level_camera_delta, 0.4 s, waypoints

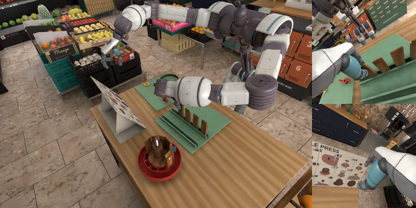R -333 604 1038, 0 100 0, -97 0 -24, 43, tips 21 14 154, 21 101 155, 8 54 93. L 72 825 849, 0 100 9, -72 6 -69, 0, tips 21 -44 153, 24 -73 154, 9 -53 89. Base. Camera 1806, -7 68 73, 99 10 0

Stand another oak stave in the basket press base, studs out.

R501499501500500500501t500500500i500500500m500500500 L475448493499487501501t501485495i502514495m500500494 B500500500
